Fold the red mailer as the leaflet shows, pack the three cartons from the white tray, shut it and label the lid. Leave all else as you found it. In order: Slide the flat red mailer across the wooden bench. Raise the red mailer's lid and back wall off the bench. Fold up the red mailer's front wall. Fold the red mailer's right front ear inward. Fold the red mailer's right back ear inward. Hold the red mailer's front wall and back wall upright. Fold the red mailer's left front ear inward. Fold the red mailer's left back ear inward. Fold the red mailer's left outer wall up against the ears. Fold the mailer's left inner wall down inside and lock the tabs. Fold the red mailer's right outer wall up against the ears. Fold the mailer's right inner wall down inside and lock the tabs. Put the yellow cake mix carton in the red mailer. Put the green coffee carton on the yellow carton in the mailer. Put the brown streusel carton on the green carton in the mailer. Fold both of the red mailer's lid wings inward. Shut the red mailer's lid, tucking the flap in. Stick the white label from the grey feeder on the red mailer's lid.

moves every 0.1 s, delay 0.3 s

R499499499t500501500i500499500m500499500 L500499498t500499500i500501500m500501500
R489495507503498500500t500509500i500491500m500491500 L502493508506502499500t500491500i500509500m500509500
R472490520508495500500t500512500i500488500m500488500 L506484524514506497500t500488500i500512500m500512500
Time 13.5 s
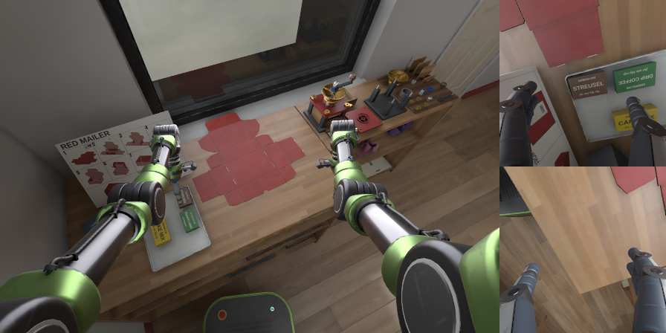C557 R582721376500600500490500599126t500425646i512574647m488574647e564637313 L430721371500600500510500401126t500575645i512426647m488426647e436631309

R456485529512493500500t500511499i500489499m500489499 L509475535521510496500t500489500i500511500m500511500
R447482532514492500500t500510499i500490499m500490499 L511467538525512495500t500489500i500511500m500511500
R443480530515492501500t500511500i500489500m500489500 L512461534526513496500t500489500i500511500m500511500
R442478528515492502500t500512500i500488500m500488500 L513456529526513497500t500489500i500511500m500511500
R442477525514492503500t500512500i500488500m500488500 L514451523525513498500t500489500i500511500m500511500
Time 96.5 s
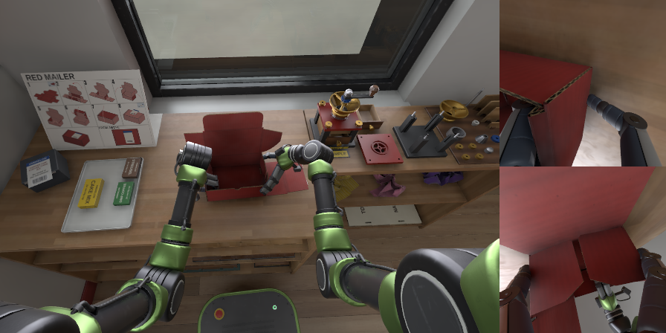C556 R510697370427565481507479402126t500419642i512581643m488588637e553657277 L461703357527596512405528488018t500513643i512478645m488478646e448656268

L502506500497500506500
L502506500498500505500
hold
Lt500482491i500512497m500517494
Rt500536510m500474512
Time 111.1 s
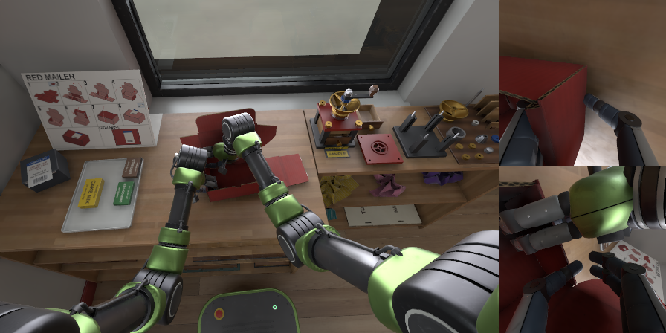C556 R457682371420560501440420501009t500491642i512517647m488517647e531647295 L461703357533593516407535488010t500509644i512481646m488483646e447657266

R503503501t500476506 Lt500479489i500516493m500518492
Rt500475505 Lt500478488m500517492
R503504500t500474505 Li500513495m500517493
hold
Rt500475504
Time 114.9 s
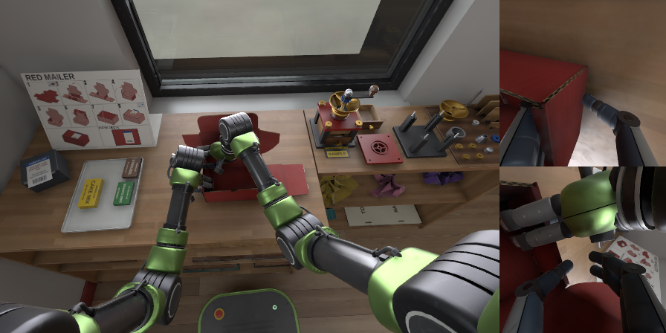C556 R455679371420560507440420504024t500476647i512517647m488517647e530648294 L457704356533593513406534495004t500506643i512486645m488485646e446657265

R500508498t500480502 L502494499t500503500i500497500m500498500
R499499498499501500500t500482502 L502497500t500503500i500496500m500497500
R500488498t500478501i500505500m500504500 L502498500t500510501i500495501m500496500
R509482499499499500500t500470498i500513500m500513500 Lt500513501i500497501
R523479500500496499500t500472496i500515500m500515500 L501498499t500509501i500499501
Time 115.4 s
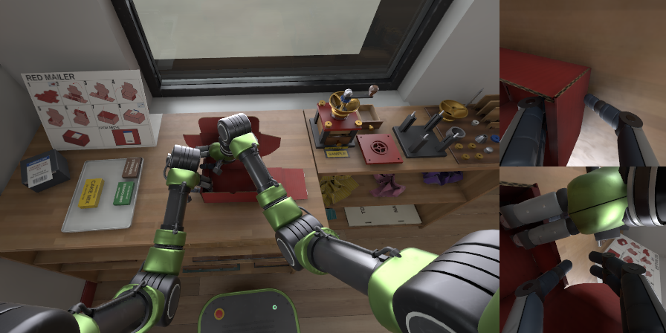C556 R455679371421560508440420505026t500474648i512517647m488517647e530648294 L457702356535593512407536496012t500511644i512482645m488482647e445657265

R545482501500493498500t500480495 Lt500504501
R563487501500490498500t500490497i500514500m500514500 L501497499t500501501i500499501m500499500
R576490501501488498500t500501500i500518500m500518500 L501491499
R581492502502488498500t500498501i500524500m500524500 L500481500t500501500i500499500
R580492502503491501500 L500467500
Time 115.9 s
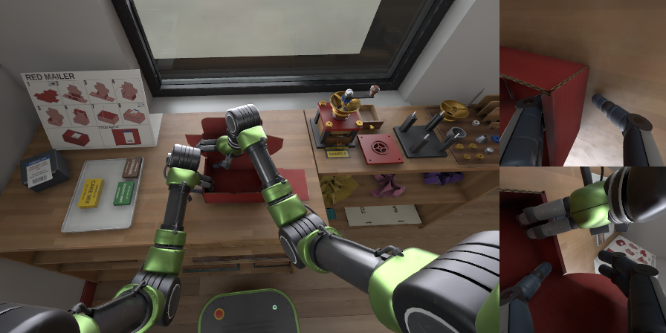C557 R468672371422562503438422502074t500442644i512534647m488534647e535648294 L458701356535593512407536496026t500522645i512479646m488479647e446657264

R578493502503494505500i500511499 L499456501501500500500t500496500i500505500m500505500
R577494502503497508500 L499451504504500500500m500506500
R576496502503498509500 L503455508507500500500t500495500i500505500m500506500
R576500504501499509500 L522469518507497498500t500495500i500505500m500506500
R575506507499499509500 L542485526505493495500t500495500i500504500
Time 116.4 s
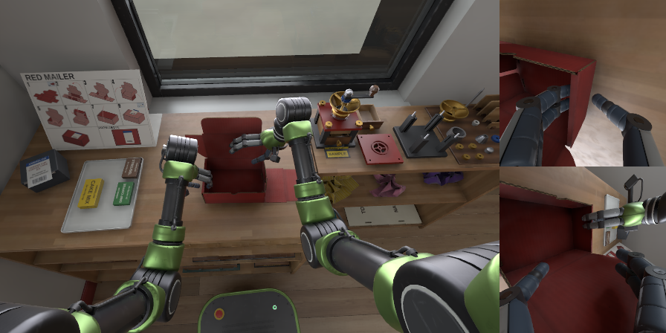C557 R502669372419559495441419491100t500440645i512557647m488557647e548651292 L458687356535592514407536496022t500520645i512481647m488481647e446656267

R574517510495498508500 L549501528501490494500t500494498i500505498m500506498
R572528511493497508500 L544513525497490494500t500498500i500502500m500501500
R560534508494498507500 L529533518489491497500
R546536504497499505500 L516550511483492499500
R531537499 L506553504486495500500
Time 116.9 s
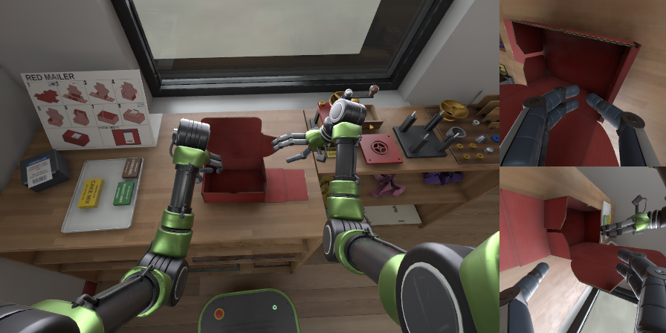C557 R537674376412546490455411493100t500440645i512558646m488557647e560649295 L474682367539590522410542487009t500513645i512487646m488488646e450653276

R520536496 L501546500
R511525496 L499534498498499500500
L499525498
L499517499
L499514499
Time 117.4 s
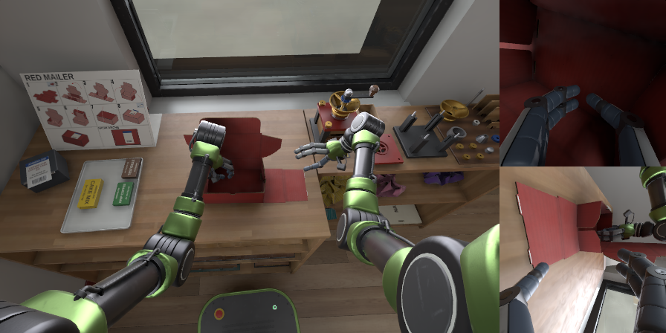C557 R549688376410542489458409495100t500440645i512558646m488557647e566647298 L476701369538592510411539476010t500514645i512487647m488487647e452650283

L500513499t500506503
Lt500509505
Lt500512506
Lt500514507
Lt500516507
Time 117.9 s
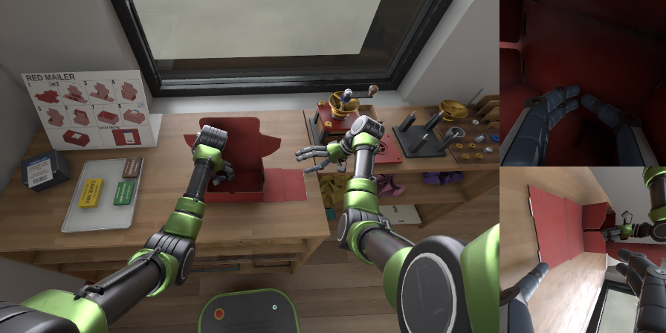C556 R549689376410543489457410494100t500440645i512558646m488557647e566647299 L476704370536593511411537475002t500506641i512487647m488487647e452649285

Lt500517508
Lt500519508
R499500501 Lt500521508
Lt500522508
R499500501 Lt500524508
R499500501 Lt500525509
Lt500527509
Lt500528509
Lt500529508
R501501493499502500500 L499515498t500530508
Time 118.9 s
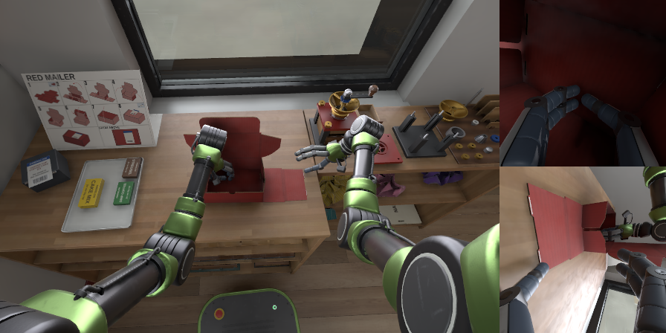C556 R549689377410543489457410494100t500440645i512558646m488557647e566647300 L476703371537592511411539476003t500507643i512487647m488487647e452649285

R505502478499507500500 L499518496t500531507
R507504472500510500500 L499520496t500532507
R505506477500509500500 Lt500534507
R501507488500506501500 Lt500535508
R497508496 L499519496t500536508
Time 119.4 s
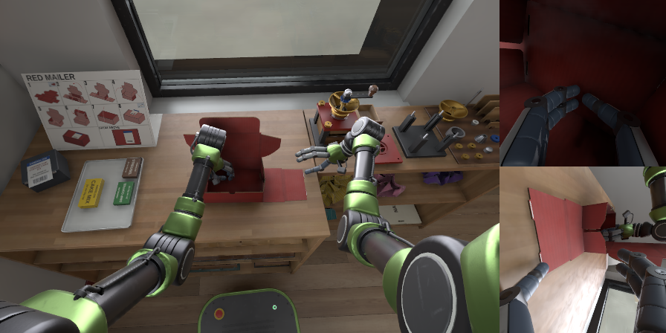C556 R550690373410543493457410497100t500440645i512558646m488557647e565651293 L476703371537592511411539476003t500508643i512487647m488487647e452649285

R494508500 Lt500537507
R492505501 Lt500538507
R488504501t500498500 Lt500539507
R486503501
R485502501t500496500
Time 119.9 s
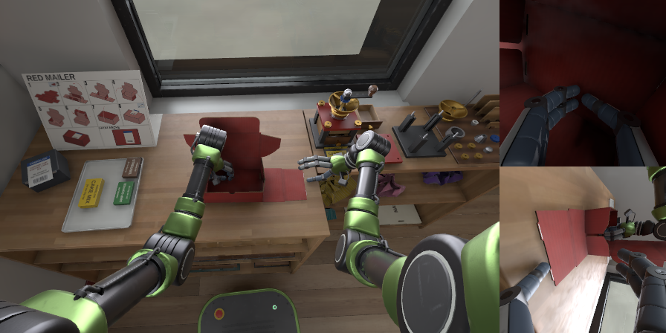C556 R550692369409542500458409500097t500443645i512558646m488557647e564653288 L476703371537592511411539476003t500507643i512487647m488487647e452649285

R486502500t500494500
R486501500
R487500500t500496500
R488498500
R489494500
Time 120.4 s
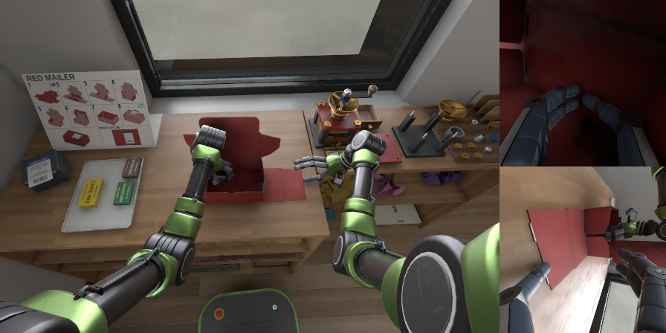C556 R547692369410544500456410500099t500441645i512558646m488557647e562653287 L476703371538592512411539476004t500508643i512487647m488487647e451649286

R489491500t500502501
R489488500t500505502
R489486500t500510503 Lt500539508
R488485500t500514503
R485485500t500517504
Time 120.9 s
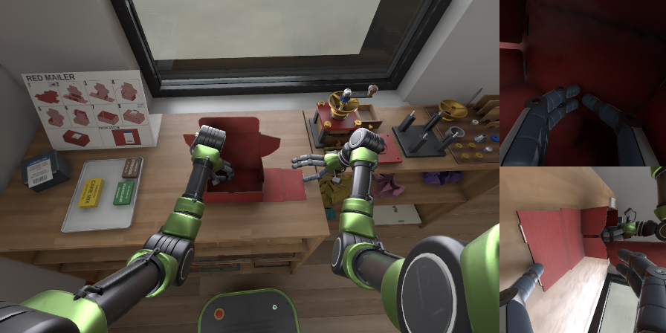C556 R545689369411545500455411500110t500431643i512558646m488557647e561654286 L476703371538592511411539476004t500508642i512487647m488487647e451650285

R483486500t500519504
R480487500t500521504
R478488500t500523504
R479492500t500523504
R482497500t500521503
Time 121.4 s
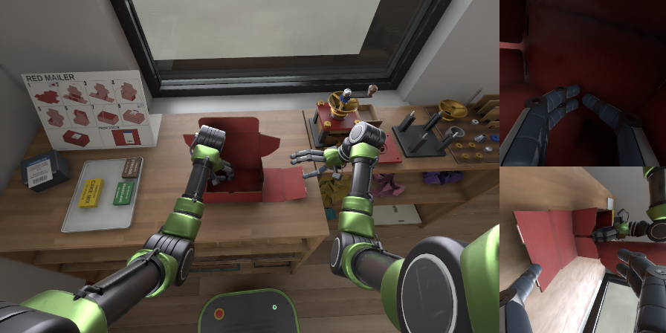C556 R542682369411546500454411500110t500431643i512558646m488557647e560654287 L475703371538592511411539476004t500508642i512487647m488487647e451650285

R486503501t500512502
Rt500500501
Rt500492501
Rt500486500
Rt500482500
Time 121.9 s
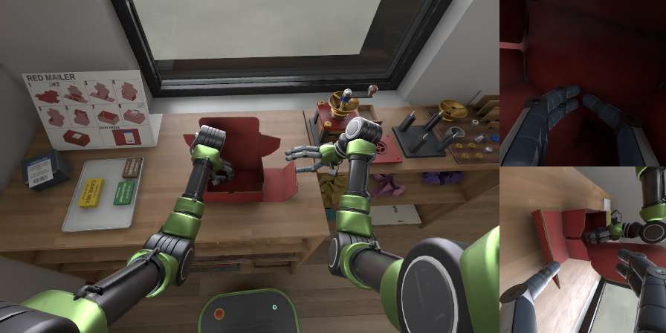C556 R538678369410545500455410499080t500460647i512558646m488557647e560654287 L476703371538592511411539476004t500508642i512487647m488487647e452649285

Rt500479499
Rt500477498
Rt500476497
Rt500475496
Rt500476495
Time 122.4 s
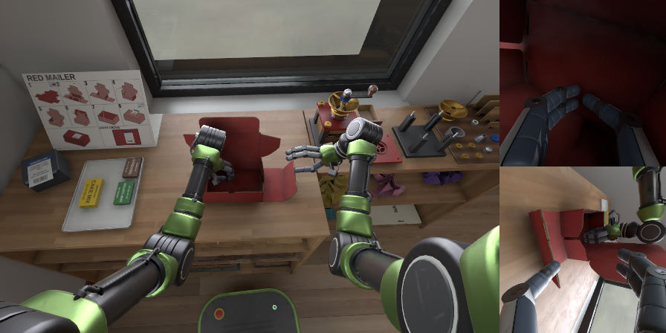C556 R539677369410543500457410499086t500454647i512558646m488557647e560654288 L476703371538592512411540476004t500508642i512487647m488487647e451649286

Rt500477495
Rt500482496
hold
Rt500504502
Rt500513506
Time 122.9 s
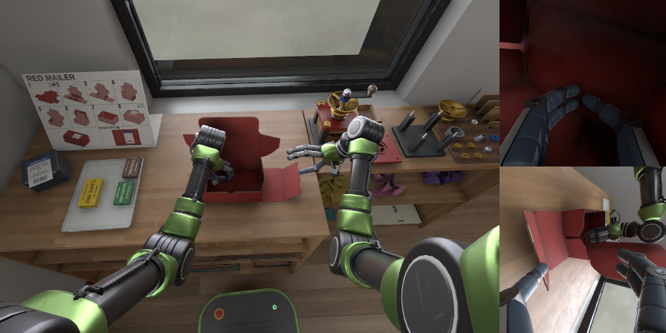C556 R539677369411546500454411500112t500428642i512558646m488557647e560654288 L475703371538592512411539476004t500509642i512487647m488487647e451650286

R492503500t500519507
Rt500523508
Rt500526508
Rt500527507
Rt500525505
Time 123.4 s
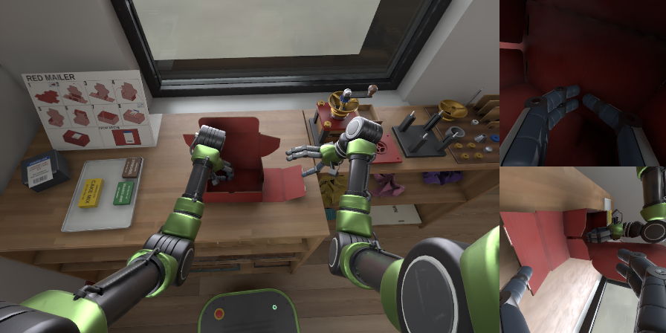C556 R539678369411546500454411500120t500421640i512558646m488557647e560654287 L476703371538592512411539476004t500509642i512487647m488487647e451649285

Rt500518503
hold
Rt500496501
Rt500489500
Rt500485500
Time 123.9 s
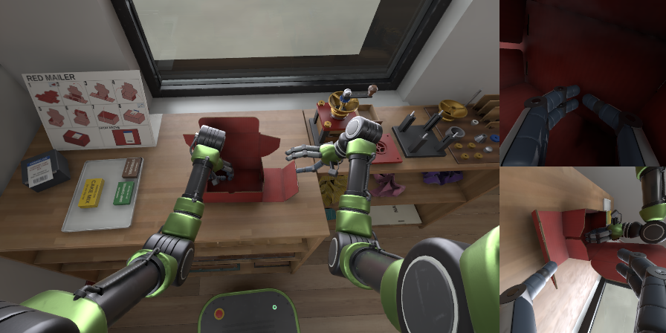C556 R538678369410544500456410499081t500459647i512558646m488557647e560654287 L476703371538592511411540476004t500508642i512487647m488487647e452649285

Rt500481499
Rt500479498
Rt500477497
Rt500476496
Rt500476496
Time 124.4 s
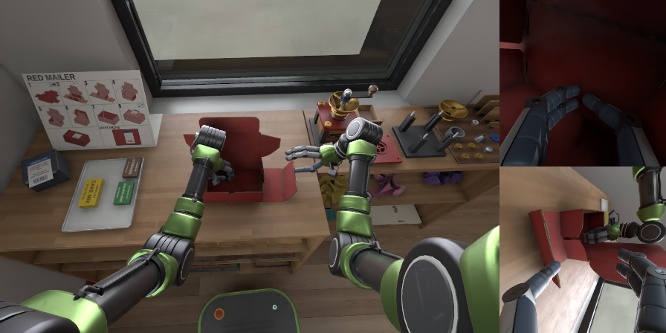C556 R538677369410543500457410499084t500456647i512558646m488557647e560654287 L476703371538592512411540476004t500508642i512487647m488487647e451649286

Rt500477496
Rt500480496
Rt500486497
Rt500497500
Rt500508504
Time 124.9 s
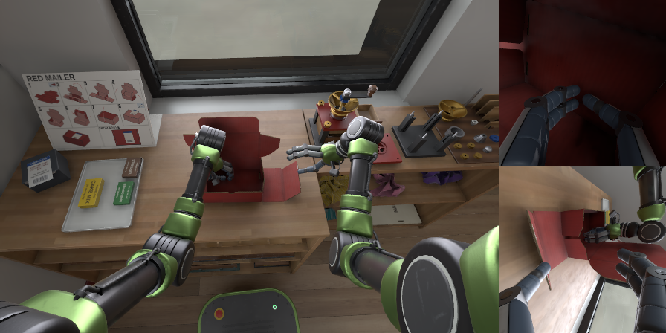C556 R540677369411545500455411499106t500434644i512558646m488557647e560654288 L476703371538592512411539476004t500509642i512487647m488487647e451650286

Rt500515506
Rt500521508
Rt500525508
Rt500527508
Rt500527506
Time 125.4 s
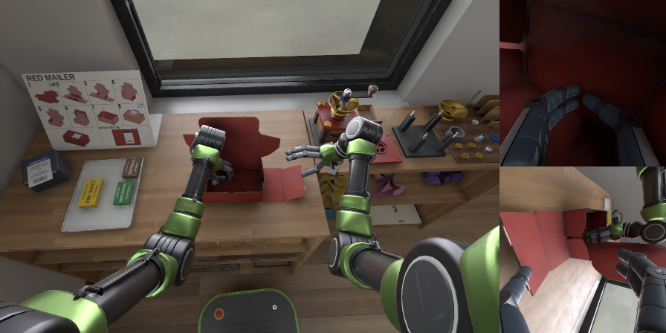C556 R539678369411546500454411500121t500419639i512558646m488557647e560654287 L476703371538592512411539476004t500509642i512487647m488487647e451650285

Rt500523504
Rt500513502
R494505501t500501501
R501498501500500503500t500492500 L499517496
R508492501t500487500 L498515496
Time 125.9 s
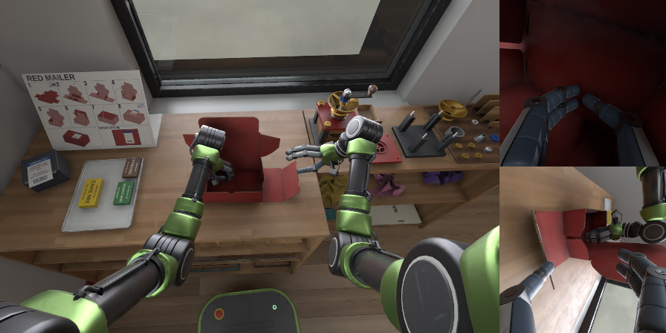C556 R538678369411545500455411499085t500456647i512558646m488557647e560654287 L476703371538592512411540476004t500508642i512487647m488487647e451650285

R515495501t500485499
R522503501t500489498 L498515495
R526516500t500493498 Lt500538507
R525527500t500496499
R516532500
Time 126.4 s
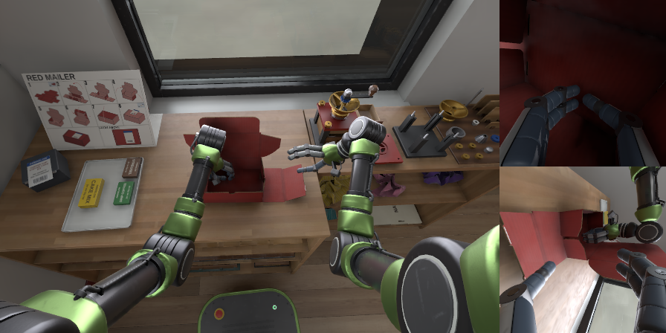C556 R542676368410543500457410499094t500446647i512558646m488557647e562653287 L476703371538592511411540476004t500509643i512487647m488487647e452649285

R506531500
R498526500
R492520500
R482513500500500500500
R471507499499500501500
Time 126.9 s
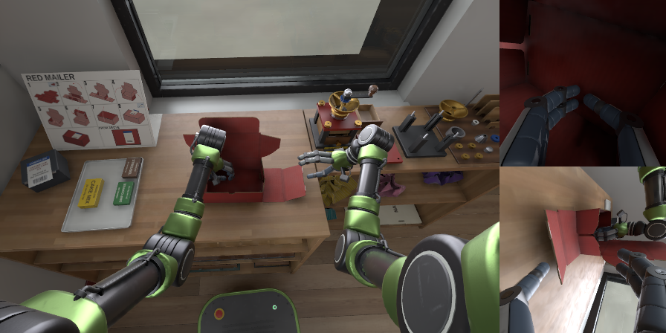C556 R550687368409542500458409499100t500441645i512558646m488557647e564653287 L476703371538592511411540476006t500510643i512487647m488487647e451650285

R461502498500501505500
R455498497500501508500
R452496497500500508500
R452493498500500506500
R459482498500500507500
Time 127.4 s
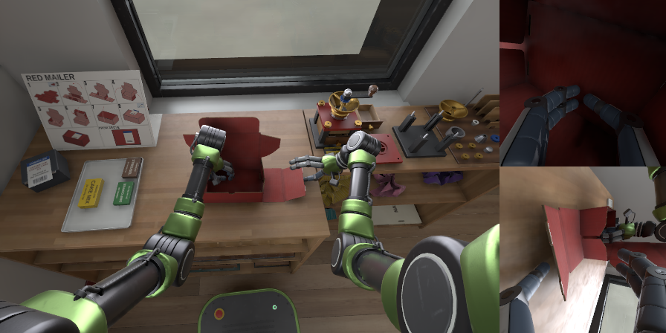C556 R537691368407538500462407500099t500441646i512558646m488557647e560654284 L476703371538592511411540476006t500510643i512487647m488487647e452650285

R467471498500500512500t500501500m500501500
R473467499500500520500
R476473499500500527500t500503501i500499500m500500499
R485486498500500532500t500504501i500499500
R495497497501500533500t500504501i500500501
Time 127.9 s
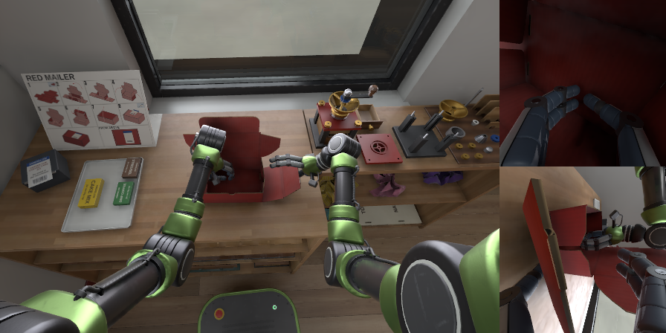C556 R521683367403523500477403500103t500438645i512558646m488558647e557655282 L476703371538592511411540476006t500510643i512487647m488487647e452650285

R501502498502500524500t500504501i500501500m500501500
R501502499501501513500t500504501
R499501500
hold
hold
